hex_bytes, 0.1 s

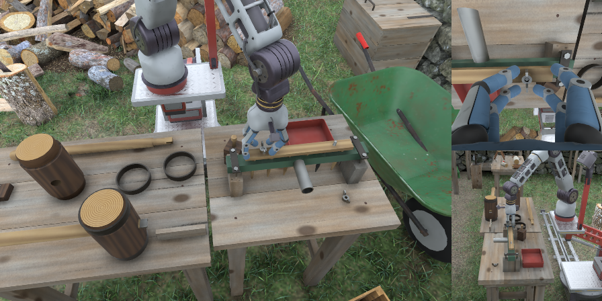R 83 573 474, 0 100 0, -99 0 -11, 49, tips 18 -18 147, 18 47 152, -18 18 147, -18 -18 147. Base. Camera 739, -2 78 63, 100 3 0

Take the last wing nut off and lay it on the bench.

800800800800800800BD58008008008007B97F9800800800800800800800800800
